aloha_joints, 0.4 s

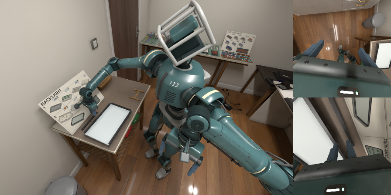R joints 68 49 -86 81 78 -76 7, 507 -313 78, -1 0 -100, 42 -91 0, 26. L joints 110 84 -75 136 -76 110 -104, 302 330 386, 22 10 -97, 38 -92 0, 110. Torso joints 487. Base. Camera 512 431 884, -39 -61 -69, -87 49 5
[1.928, 1.461, -1.303, 2.377, -1.325, 1.912, -1.818, 1.00, 1.193, 0.859, -1.495, 1.405, 1.362, -1.331, 0.129, 0.24, 0.487, 0.000, 0.000, 0.000]

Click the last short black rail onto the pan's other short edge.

[1.928, 1.461, -1.304, 2.377, -1.325, 1.912, -1.818, 1.00, 1.172, 0.707, -1.492, 1.126, 1.370, -1.281, -0.253, 0.24, 0.487, 0.000, 0.000, 0.000]
